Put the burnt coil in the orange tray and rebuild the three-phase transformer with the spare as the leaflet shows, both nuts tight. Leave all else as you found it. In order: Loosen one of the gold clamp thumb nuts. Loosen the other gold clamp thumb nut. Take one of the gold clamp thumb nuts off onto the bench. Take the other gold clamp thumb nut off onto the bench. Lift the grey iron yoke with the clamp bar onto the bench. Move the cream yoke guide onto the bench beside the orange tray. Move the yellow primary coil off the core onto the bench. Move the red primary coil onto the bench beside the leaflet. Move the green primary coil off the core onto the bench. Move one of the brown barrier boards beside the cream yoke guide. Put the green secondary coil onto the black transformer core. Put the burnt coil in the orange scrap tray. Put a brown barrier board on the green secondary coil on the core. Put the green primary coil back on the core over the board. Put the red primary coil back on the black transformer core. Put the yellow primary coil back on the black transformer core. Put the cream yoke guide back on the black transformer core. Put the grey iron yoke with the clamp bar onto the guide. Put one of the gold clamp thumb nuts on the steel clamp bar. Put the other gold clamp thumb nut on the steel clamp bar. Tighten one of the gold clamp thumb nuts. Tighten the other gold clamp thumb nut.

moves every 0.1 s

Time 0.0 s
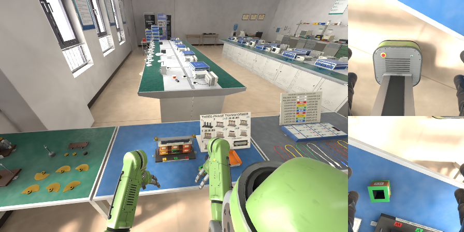C537 R549677344500600500413500451126t518426647i518574647m482574647r482426647e536630269 L461677327500600500587500550126t518574647i518426647m482426647r482574647e453630252 E470537

R500499499 L500499499
B503498496
B511493487
L500500500 B521486475
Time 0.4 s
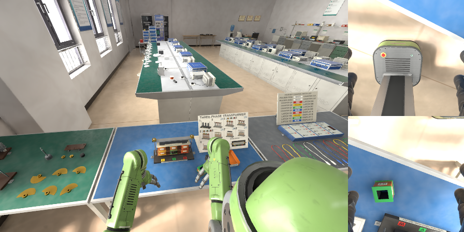C536 R549676345500600500413500451126t518426647i518574647m482574647r482426647e536630271 L461677329500600500587500550126t518574647i518426647m482426647r482574647e453630253 E470537

B531480464
B539474454
B545469447
R501502503 L501501503 B549466442
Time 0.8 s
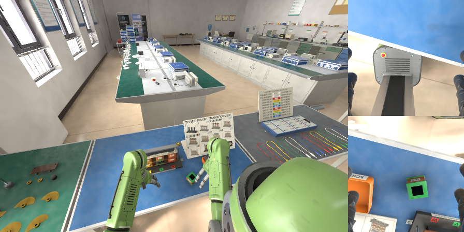C537 R549677344500600500413500451126t518426647i518574647m482574647r482426647e536630267 L461677328500600500587500550126t518574647i518426647m482426647r482574647e454630248 E470537

B550466440
B548467442
B544469446
B539473453
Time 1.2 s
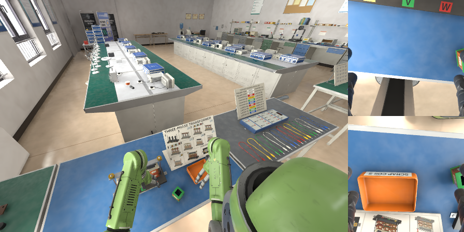C537 R549677343500600499413500451126t518426647i518574647m482574647r482426647e536630266 L461677326500600499587500550126t518574647i518426647m482426647r482574647e453630247 E470537

B532479462
B522485473
B512492485
hold
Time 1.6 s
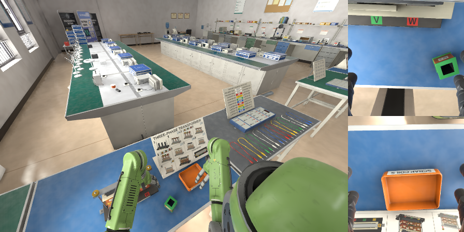C537 R548677342500600499413499451126t518426647i518574647m482574647r482426647e536630266 L461677326500600499587501550126t518574647i518426647m482426647r482574647e453630249 E470537

hold
hold
hold
hold
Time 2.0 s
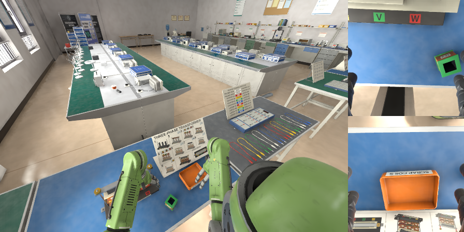C536 R549677345500600500413500451126t518426647i518574647m482574647r482426647e537630271 L461677328500600500587500550126t518574647i518426647m482426647r482574647e454630254 E470537

hold
hold
hold
hold
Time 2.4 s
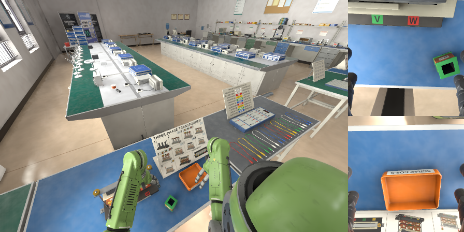C537 R548677344500600499413500451126t518426647i518574647m482574647r482426647e536630269 L461677327500600499587500550126t518574647i518426647m482426647r482574647e453630251 E470537

hold
E509504
E533517
E564533
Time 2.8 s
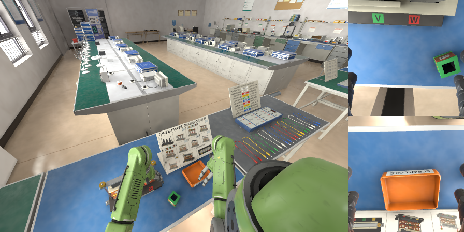C539 R557676340500600500410500457126t518426647i518574647m482574647r482426647e539629267 L468676330500600500590500543126t518574647i518426647m482426647r482574647e455629256 E474539

E590546
E599551
E586544
E556529
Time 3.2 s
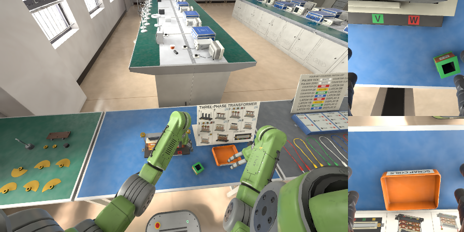C550 R595672312500600500400500495126t518426647i518574647m482574647r482426647e551625250 L510672336500600500600500506126t518574647i518426647m482426647r482574647e469625272 E496550

hold
hold
hold
hold
hold
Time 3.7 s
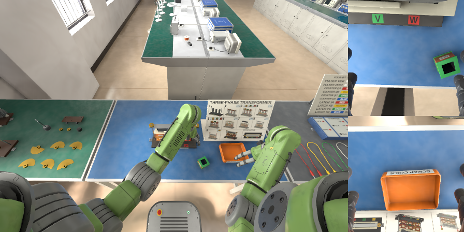C552 R600671306500600500400500501126t518426647i518574647m482574647r482426647e552625248 L516671336500600500600500499126t518574647i518426647m482426647r482574647e472625275 E500552

R499499499
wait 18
R491493505500503500500t500503500i500498500m500498500r500502500 L491491503500498500500t500497500i500503500m500503500r500497500
R482485511500507500500t500508500i500492500m500492500r500508500 L481483507500496500500t500492500i500509500m500509500r500491500
R474479518500512500500t500512500i500488500m500488500r500512500 L470477512500494500500t500488500i500512500m500512500r500488500
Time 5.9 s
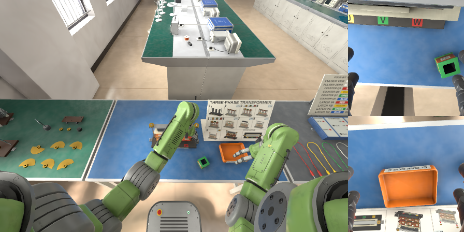C552 R597668309500600500400500506125t518430647i518571647m482571647r482429647e552624248 L512668337500600500600500502124t518570647i518430647m482430647r482570647e470623275 E500552

R467476523500515500500t500510500i500489500m500489500r500511500 L463474515500492500500t500489500i500511500m500511500r500489500
R463476526500516500500t500508500i500489500m500489500r500511500 L458476518500491500500t500492500i500511500m500511500r500489500
R462478527500516500500t500506500i500489500m500489500r500511500 L456481519500490500500t500494500i500511500m500511500r500489500
R462481528500517501500t500505500i500489500m500489500r500511500e501496510 L454488520500489501500t500495500i500511500m500511500r500489500e485487509
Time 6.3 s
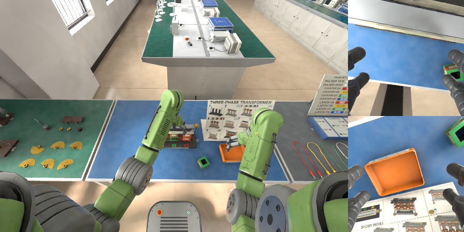C552 R582659320501600499404501530098t518442647i518556647m482556647r482444647e553620253 L496658345501600500599499516097t518558647i518444647m482444647r482556647e465618278 E500552

R462485528501517501500t500505500i500489500m500489500r500511500 L453495520500489501500t500495500i500511500m500511500r500489500e485490509
R462489529500517501500t500507499i500489496m500489496r500511496 L453499520500490501500t500493500i500511496m500511496r500489496
R461493528500517501500t500508499i500489492m500489492r500511492 L455500519500490500500t500492499i500511491m500511491r500489491
R461496528501518500500t500509500i500488487m500488487r500512487 L462499516501491500500t500491500i500512486m500512486r500488486
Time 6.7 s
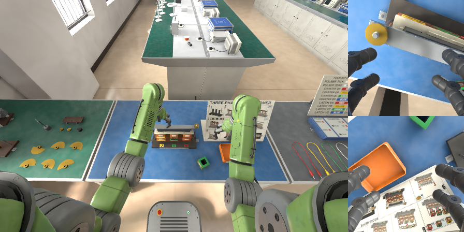C552 R566655333500600499416501553075t518450646i518541643m482541643r482459643e552620262 L476658355501600499595499531075t518550647i518459643m482459643r482541643e458616282 E500552

R461498528501518500500t500509496i500488487m500488487r500512487 L471499512501494501500t500491496i500511488m500511488r500488488
R461499528501517501500t500509493i500489491m500489491r500511491 L481499507500496501500t500491492i500511492m500511492r500489492
R462499527501517501500t500509490i500490496m500490496r500510496 L488499503500497501500t500491489i500511497m500511497r500490497
R463500527501517501500t500511488i500494499m500494499r500506499 L493499502t500489488i500509499m500509499r500494499
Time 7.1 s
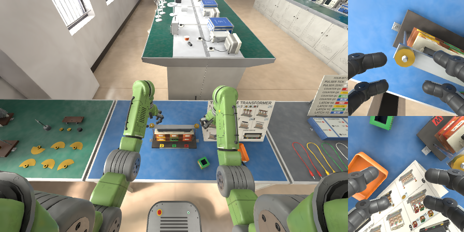C552 R549655346501600499433501574049t518462640i518527631m482527631r482473631e548619274 L467658358500600500592500538049t518538639i518473631m482473631r482527631e456615285 E500552

R464502526501516501500t500510491i500495500m500495500r500505500 L496499501501499500500t500490492r500494500
R470503522501513501500t500508495i500495500m500495500r500505500 Lt500492496i500505500m500505500r500495500
R478504516501510500500t500506498i500495500m500495500r500505500 Lt500494499r500495500
R486504510501507500500t500505500 L500499499t500495499
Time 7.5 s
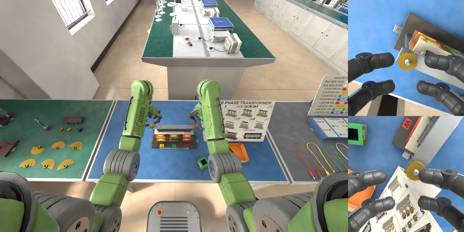C552 R536656356501600499450501586031t518473631i518521631m482521631r482479631e543621284 L466658359500600500592500539031t518527631i518480631m482480631r482521631e455615285 E500552

R492503505501504501500t500506500 Lt500493500
R495502502501502501500t500504499i500497498m500497498r500503498 Lt500496498i500504498m500504498r500497498
R498501501501502500500t500509496i500487494m500487494r500513494 Lt500492496i500512494m500512494r500489494
R499500500t500503500i500500501m500500501r500500501 Lt500500499i500501500m500501500r500499500
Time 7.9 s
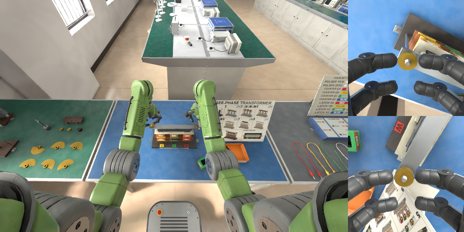C552 R533658358500600499454501589019t518480629i518516629m482516629r482484629e542622286 L465658359500600500592500539019t518520629i518485629m482485629r482516629e455615285 E500552

Rt500505499i500494498m500494498r500506498 Lt500499502i500496502m500496502r500503502
R500499499t500498502i500507503m500507503r500493503 Lt500501502i500493503m500493503
Lt500500501
hold
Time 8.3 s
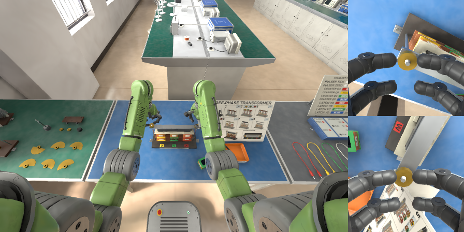C552 R533658358500600500454500589018t518482630i518516630m482516630r482484630e542622286 L466658359500600500592500539021t518519630i518481630m482481630r482518631e455615285 E500552

hold
R501498498 L500499498
L500499497
R500499498
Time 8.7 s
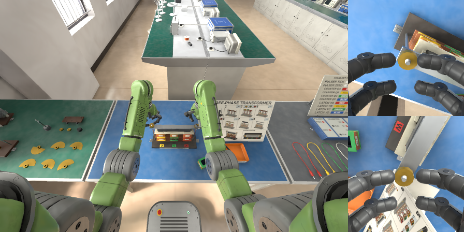C552 R533657358500600500454500589022t518481630i518519631m482519631r482481631e542622286 L465658359500600500592500539022t518519630i518481631m482481631r482519631e455616285 E500552

R500499498
hold
L500499499
R500500499500503500500 L501504499500501500500
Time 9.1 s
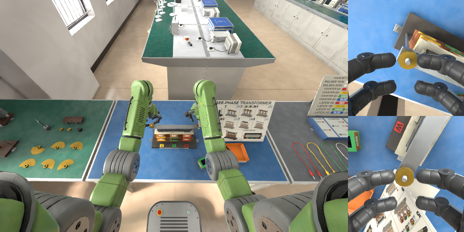C552 R533657358500600500455500589022t518481630i518519631m482519631r482481631e542622286 L466658359500600500592500539022t518519630i518481631m482481631r482519631e455616284 E500552

R501499499500510500500 L502513499500502500500
R501499498500515500500 L502518498500502500500
R501499498501517500500 L501517498
R500499498501517500500 L500512498t500494500i500505500m500505500r500495500
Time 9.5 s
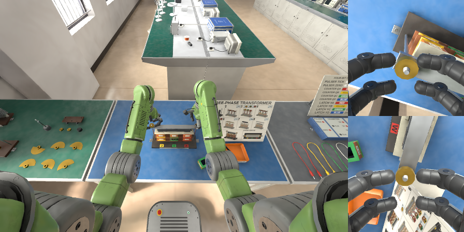C552 R533657358500600500476500597022t518481630i518519631m482519631r482481631e542623286 L466665359500600500593500537022t518519630i518481631m482481631r482519631e455619284 E500552

R500499498500517501500 L500508498500500500500
R501500499500517501500 L499504499t500494500i500505500m500505500r500495500
R501503499500517500500 Lt500497500i500505500m500505500r500495500
R501507499500515500500e500503500 Lt500502500i500505500m500505500r500495500
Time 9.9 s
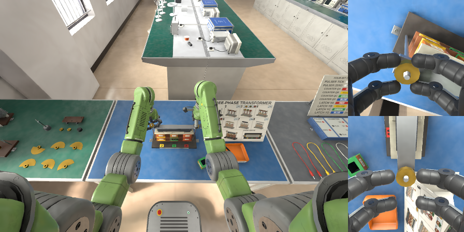C552 R533659358500600500501500600022t518481630i518519631m482519631r482481631e542624286 L466667359500600500593500537009t518513631i518487631m482487631r482512631e455620284 E500552

R500513498500513500500e500504498 Lt500503500i500505500m500505500r500495500
R500516498500509500500e500506496 Li500505500m500505500r500500499
R500514498 Li500501500m500505500r500500499
R500510499t500506500i500495500m500495500r500505500 Lt500497499i500503498m500502498r500496498
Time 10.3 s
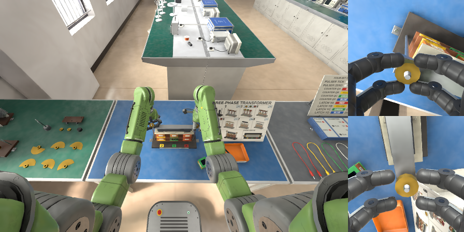C552 R534665357500600500512500599022t518481630i518519631m482519631r482481631e543626285 L466667359500600500593500537009t518516631i518490631m482492631r482512631e455620284 E500552

R500507499 Lt500494498i500506496m500505496r500491496
R500504499t500505500i500495500m500495500r500505500 Lt500492496i500510493m500508493r500487493
Rt500503500i500495500m500495500r500505500 L501499499m500508495
Rt500502500i500495500m500495500r500505500 Lt500496497i500509494m500506497r500491495
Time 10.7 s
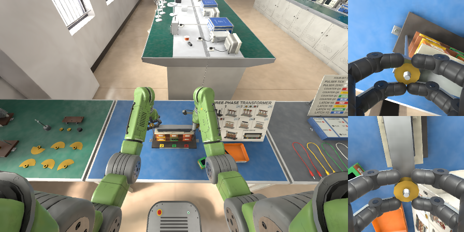C552 R534667358500600500511500599009t518487631i518513631m482513631r482486631e543627284 L466667359500600500593500537007t518513630i518490631m482493628r482509630e455620284 E500552

Rt500503500i500495500m500495500r500499500 Lt500497498i500508496m500503499r500494497
Rt500503500i500495500m500494500r500499500
Rt500504500i500495500m500494499r500499499
Rt500504500i500495500m500493499 Lt500496498i500508495r500493496
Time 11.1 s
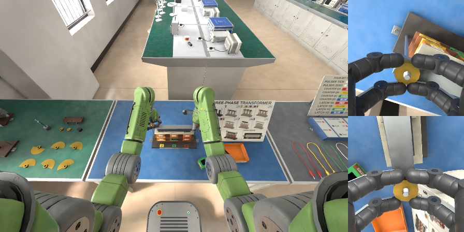C552 R534666358500600500511500599000t518491631i518507631m482511632r482486631e543627284 L466667359500600500593500537007t518513630i518490631m482493629r482509630e455620283 E500552

Rt500504500m500493499 Lt500496497i500509494m500505498r500492495
R500500498500489500500t500504500 L500499499500489500500t500495496i500511493m500506497r500491494
R500500498500468500500t500501498i500496497m500494496r500504498 L500499499500468500500
R499500498500454500500t500505496i500491494m500490493r500510496 L500499499500452500500t500495497r500491495
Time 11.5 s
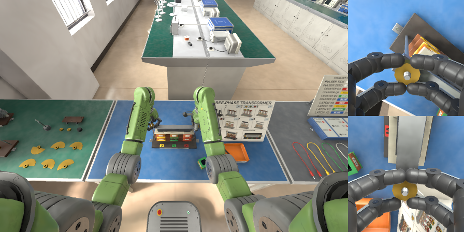C552 R534666358500600500481500598000t519493631i518506631m482508632r482487630e543626284 L466667358500600500577500564005t519511628i518491630m482493629r482509630e455621284 E500552

R499500497500449500500t500506495i500487492m500488491r500512494 L500499499500447500500t500497499
R500500497500448500500 L500499499500447500500m500506498
R500499498500448500500 L500499499500447500500i500510494m500507496
R500499498500447500500 L499499499500447500500t500497498
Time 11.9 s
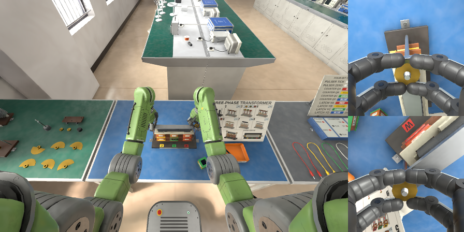C552 R534667358499600500418500557000t519494630i518506631m482508632r482489629e543624283 L466667358500600500508500600004t519511629i518491631m482493629r482509630e456624285 E500552

R500500498500447500500 L499499499500448500500
R500500498500448499500e500490499 L499499499500448500500
R500500499501449499500 L499499499500447500500
R500500499500449500500 L498499499500447500500
